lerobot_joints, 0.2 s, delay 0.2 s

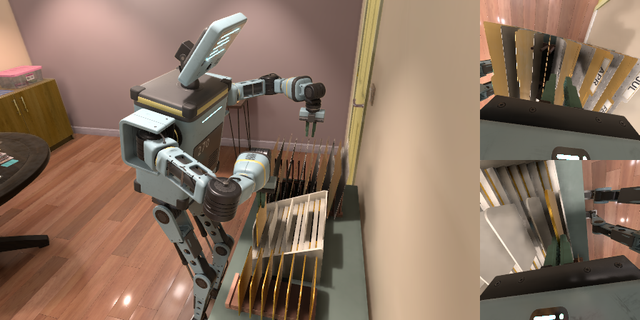R joints 91 27 -96 120 -105 86 -2, 336 -72 932, 1 -1 -100, -99 -10 -1, 4. L joints 94 65 -76 104 89 -98 -46, 437 373 1046, -4 0 -100, 100 9 -4, 17. Torso joints 496. Base. Camera 647 -995 1686, -34 80 -49, 93 36 -5
{"right_j1.pos": 91.1, "right_j2.pos": 27.3, "right_j3.pos": -95.9, "right_j4.pos": 119.8, "right_j5.pos": -105.1, "right_j6.pos": 85.8, "right_j7.pos": -2.2, "right_grip.pos": 3, "left_j1.pos": 94.1, "left_j2.pos": 65.1, "left_j3.pos": -76.2, "left_j4.pos": 104.5, "left_j5.pos": 89.5, "left_j6.pos": -98.3, "left_j7.pos": -46.1, "left_grip.pos": 15, "t1.pos": 495.7, "forward.pos": 0.0, "left.pos": 0.0, "turn_left.pos": 0.0}

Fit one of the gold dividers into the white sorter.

{"right_j1.pos": 90.3, "right_j2.pos": 26.9, "right_j3.pos": -96.5, "right_j4.pos": 118.6, "right_j5.pos": -106.1, "right_j6.pos": 85.2, "right_j7.pos": -2.7, "right_grip.pos": 0, "left_j1.pos": 94.1, "left_j2.pos": 65.1, "left_j3.pos": -76.2, "left_j4.pos": 104.5, "left_j5.pos": 89.5, "left_j6.pos": -98.3, "left_j7.pos": -46.1, "left_grip.pos": 15, "t1.pos": 495.7, "forward.pos": -0.1, "left.pos": 0.0, "turn_left.pos": 0.0}
